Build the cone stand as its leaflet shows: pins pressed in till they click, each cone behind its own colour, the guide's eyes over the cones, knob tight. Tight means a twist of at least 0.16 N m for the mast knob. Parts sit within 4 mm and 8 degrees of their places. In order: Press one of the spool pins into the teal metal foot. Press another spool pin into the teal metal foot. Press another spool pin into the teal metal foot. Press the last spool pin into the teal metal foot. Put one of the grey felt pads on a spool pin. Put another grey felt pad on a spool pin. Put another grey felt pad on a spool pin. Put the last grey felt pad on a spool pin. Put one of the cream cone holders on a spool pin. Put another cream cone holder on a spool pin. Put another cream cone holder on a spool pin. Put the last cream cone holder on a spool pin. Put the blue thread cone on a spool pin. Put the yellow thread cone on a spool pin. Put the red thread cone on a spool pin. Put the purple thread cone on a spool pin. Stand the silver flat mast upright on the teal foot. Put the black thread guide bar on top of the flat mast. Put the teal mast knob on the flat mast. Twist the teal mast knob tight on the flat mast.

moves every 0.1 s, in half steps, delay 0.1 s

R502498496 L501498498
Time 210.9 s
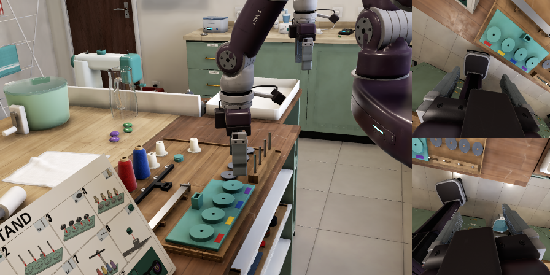C522 R573586599500600501501499600094e589480552 L513609471500600500501500600094e550496449

L501498498 B503498495
B511492483
B521483467
B529475452
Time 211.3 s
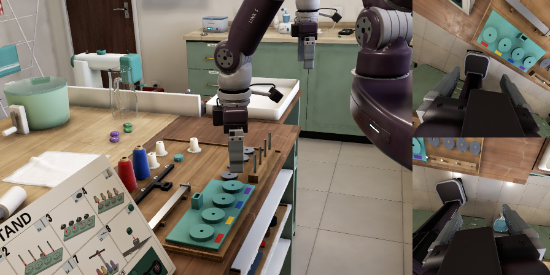C522 R576585601499600501505499600094e589480554 L511608477499600500505500600094e548496452

B535470441
B539467435
B540466433
B538468437
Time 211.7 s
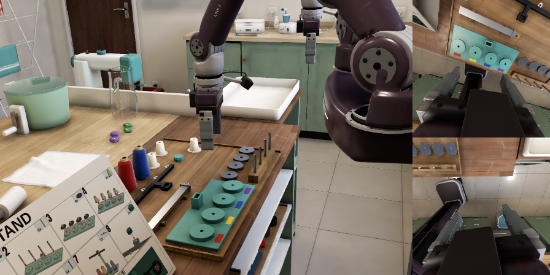C522 R585586622500600501523499597094e590480571 L498609512500600500523500597094e532496477

B533472446
R507494492 B525479459
B516487473
hold
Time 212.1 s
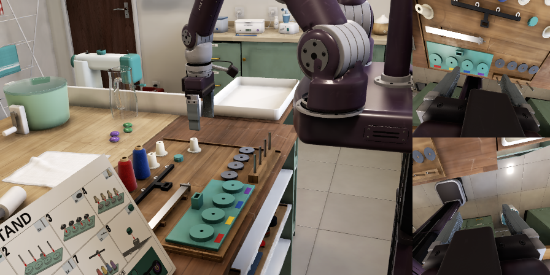C522 R596586637500600500537500593094e594480586 L493609541500600499538501593094e521496503

hold
hold
hold
hold
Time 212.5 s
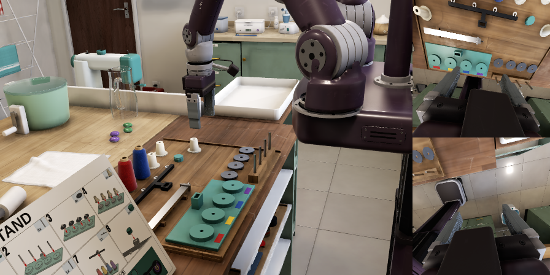C522 R598585636500600501538499592094e595479587 L494608540500600500538500592094e520495506

hold
hold
hold
hold
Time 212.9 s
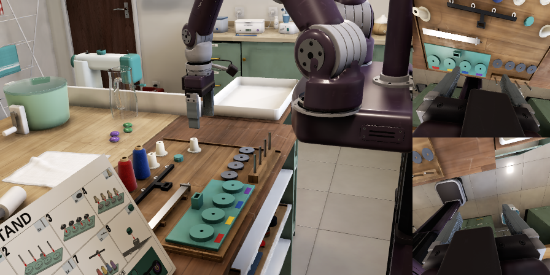C522 R597586637500600500538500593094e594480588 L493609542500600500538500592094e520496507

hold
R487506486500500500460 L502496480
R470514475500500500460 L500496462500498500500
R454520459500500500460 L498494437
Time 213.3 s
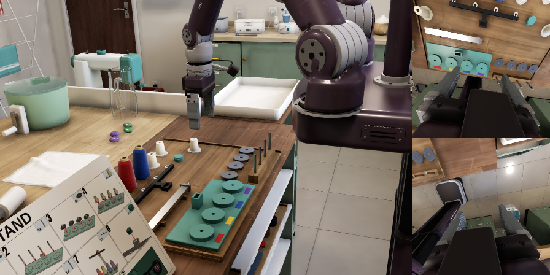C522 R595587635500600500538500592064e594480588 L494608539500600500538500592094e520495505

R438526446500500500468 L499490418500496500500
R431532438 L500488404500496500500
R426534435 L499488397500496500500
R424536434 L500488395498494499500
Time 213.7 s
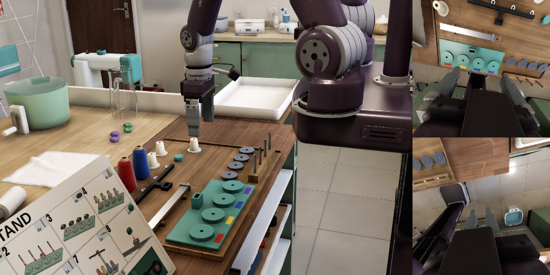C522 R581594624501600501538499592021e588479585 L493606521500600501536499593094e520490496

R427536433 L502490396
R427538429 L499490397497496501500
R429538425 L500488395497494501500
R435536424 L500488395
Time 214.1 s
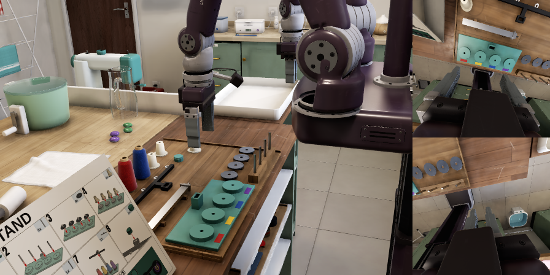C522 R565603609501600501538499592021e577481584 L493604498500600501532499595094e519484483

R437538418 L499488393498496499500
R440538417 L500490395498494499500
R441538416 L500490395497494501500
R447538412e438530459 L500488395497496501500e503494470
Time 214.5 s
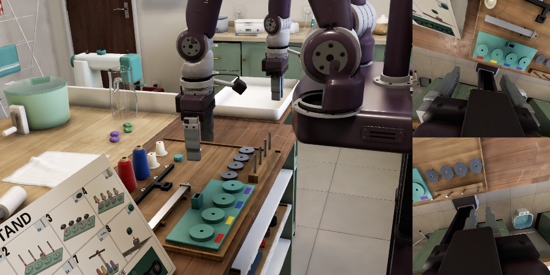C522 R551611591501600501538499592021e564486581 L493602476500600501528499596094e520480470

R452536412e448534445 L499488397497496501500e505490444
R453536411e454536434 L500488395498496499500e503496470
R454536409e445534434 L500488395498494499500
R455536412e441534432 L500488395
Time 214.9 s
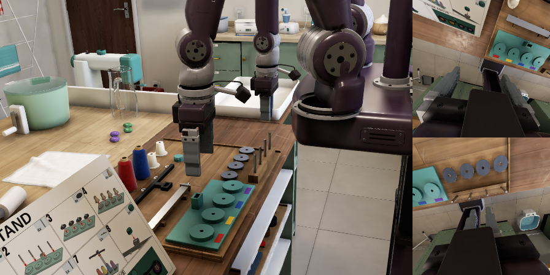C522 R541621572500600500538500592021e550494570 L492599453500600501526499597094e522478457

R454536416500498500500 L498488399497496501500e510502453
R459538428e460540435 L499490409496496500500
R471542444499500502500 L503490424496496500500
R481538472 L501492448e502504479
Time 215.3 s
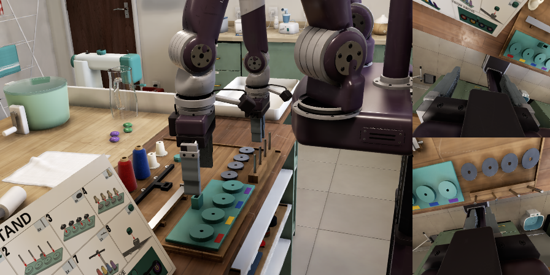C522 R532630554501600501537499593021e537502555 L492597432500600501522499597094e523478446

R497530494 L501494469498498499500
R501518503 L502494483
R501510503 L502496492
L500500496
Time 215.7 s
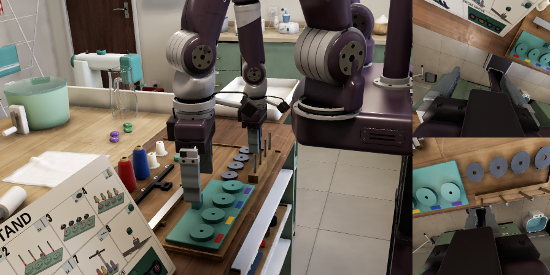C522 R531636552500600500538500593021e533509552 L492596426500600501521499598094e524479442

hold
L503498499
R504500502
hold
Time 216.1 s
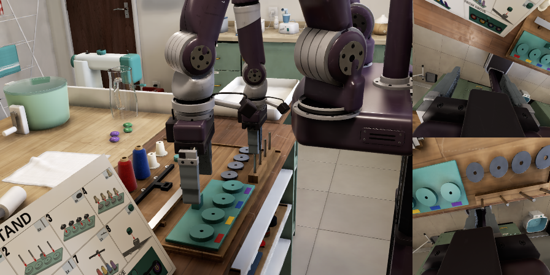C522 R531636552500600500538500593021e533510552 L492596425500600501521499598094e524479442

hold
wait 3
L504498502
R504498502 L505496503
hold
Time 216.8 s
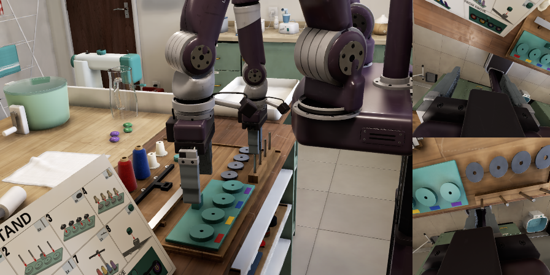C522 R531636552500600500538500593021e532510552 L492596425500600500521500598094e524479442

R504498502
hold
hold
R501514503
R502530505
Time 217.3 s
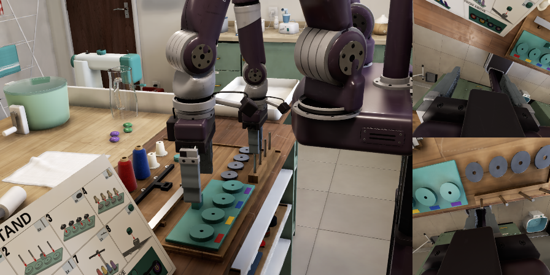C522 R531636552500600500538500593021e533510552 L492596425500600500521500598094e524479442

R502538505
R501542503
R502534501
R503522499
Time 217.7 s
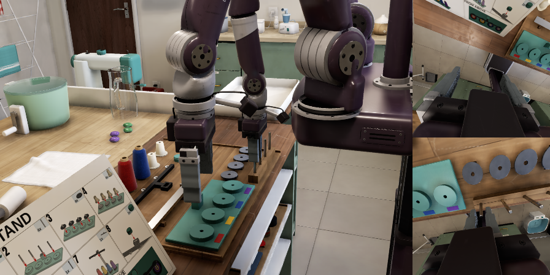C522 R531644553500600500538500593021e529518553 L492596425500600500521500598094e524479442

R503512499
hold
hold
hold
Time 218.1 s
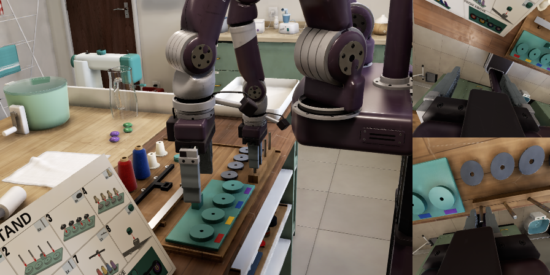C522 R531648553500600500538500593021e528522553 L492596425500600500521500598094e524479442

R504498502500500500478
hold
hold
hold
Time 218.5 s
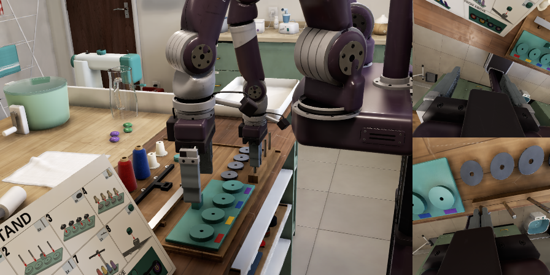C522 R531648553500600500538500593007e528521553 L492596425500600500521500598094e524479442

R502492501
R502480501
R502468501
R502460501
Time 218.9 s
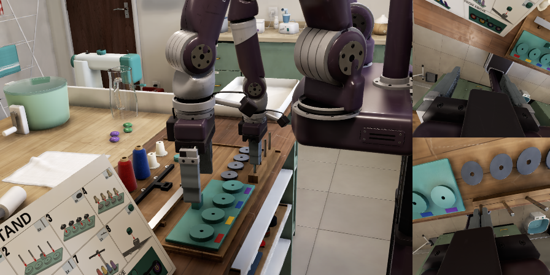C522 R531645553500600500538500593007e528519553 L492596425500600500521500598094e524479442

R502462501
R502470501
R502482501
R502492501
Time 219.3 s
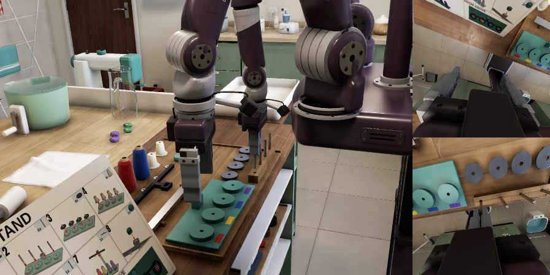C522 R531637553500600500538500593007e532512553 L492596425500600500521500598094e524479442

hold
hold
R492498485
R482496465
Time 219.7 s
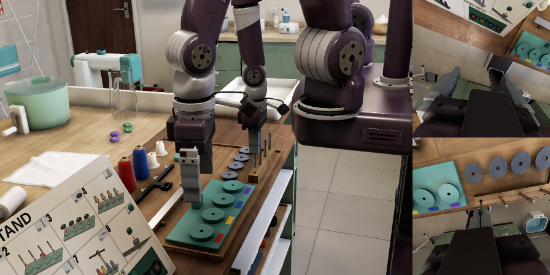C522 R530637552500600500538500593007e532511553 L492596425500600500521500598094e524479442

R470496445e488498446
R461496429e476500435 Le500500500
R453496420e490502431 Le500502500
R451496414e507506433
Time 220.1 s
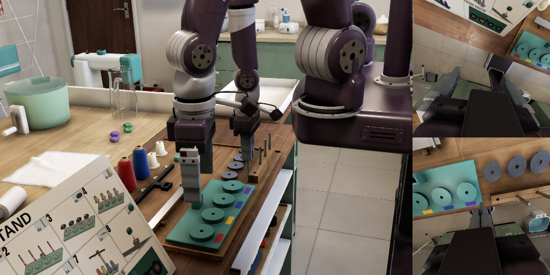C522 R523637538501600500538499593007e529510541 L492596425500600500521500598094e524478442

R448494411e507508436 Le502502501
R448492408
R449494406498500499500
R450496407
